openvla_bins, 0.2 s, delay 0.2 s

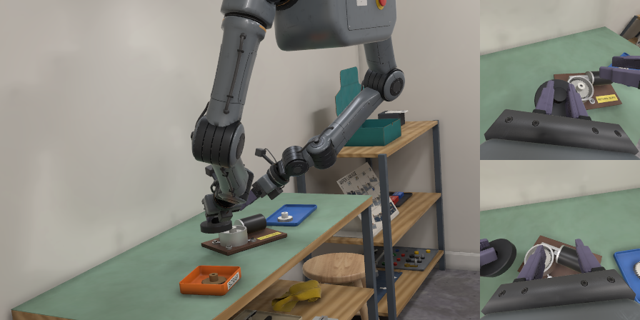R 17 125 2064, -68 58 44, 40 -21 89, 59. L -71 155 1938, -23 40 89, 94 -15 31, 26. Base. Camera 614, -10 -98 -18

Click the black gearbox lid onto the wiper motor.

145 115 148 129 146 131 209 140 127 150 129 135 129 0 128 128 128
